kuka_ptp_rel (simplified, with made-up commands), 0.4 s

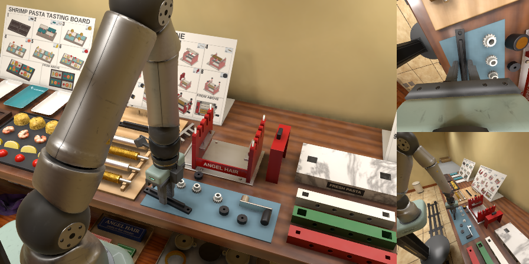R joints 22 31 16 136 -31 16 -57, 382 -43 25, 0 0 -100, 98 -20 0, 23. Torso joints 589. Base. Camera -286 -372 777, 76 28 -59, 35 -94 2

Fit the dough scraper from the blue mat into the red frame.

GRIP(0.0)
